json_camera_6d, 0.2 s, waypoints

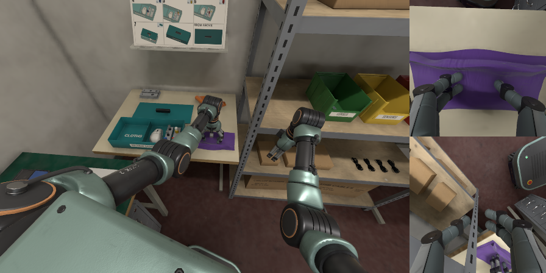R 311 73 716, -9 54 83, -68 58 -45, 26, tips 0 -22 145, 12 21 147, -12 21 146. L 36 15 865, 2 64 77, -99 -7 8, 56, tips 0 38 146, 12 -35 147, -12 -34 146. Base. Head 22 50. Camera 1490, 0 -64 -77
{"right": {"position": [0.311, 0.073, 0.716], "rotation": [0.726, 0.611, -0.317, -0.682, 0.577, -0.450], "gripper": 0.026, "thumb": [0.000, -0.022, 0.145], "index": [0.012, 0.021, 0.147], "middle": [-0.012, 0.021, 0.146]}, "left": {"position": [0.036, 0.015, 0.865], "rotation": [-0.105, 0.765, -0.635, -0.994, -0.071, 0.078], "gripper": 0.056, "thumb": [0.000, 0.038, 0.146], "index": [0.012, -0.035, 0.147], "middle": [-0.012, -0.034, 0.146]}, "base": [0.000, 0.000, 0.000], "head": [0.383, 0.872]}

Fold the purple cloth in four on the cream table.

{"right": {"position": [0.311, 0.073, 0.716], "rotation": [0.726, 0.611, -0.317, -0.682, 0.576, -0.450], "gripper": 0.026, "thumb": [0.000, -0.022, 0.145], "index": [0.012, 0.022, 0.147], "middle": [-0.012, 0.021, 0.147]}, "left": {"position": [0.037, 0.018, 0.867], "rotation": [-0.106, 0.761, -0.639, -0.994, -0.066, 0.086], "gripper": 0.038, "thumb": [0.000, 0.034, 0.145], "index": [0.012, -0.030, 0.147], "middle": [-0.012, -0.030, 0.146]}, "base": [0.000, 0.000, -0.001], "head": [0.383, 0.872]}
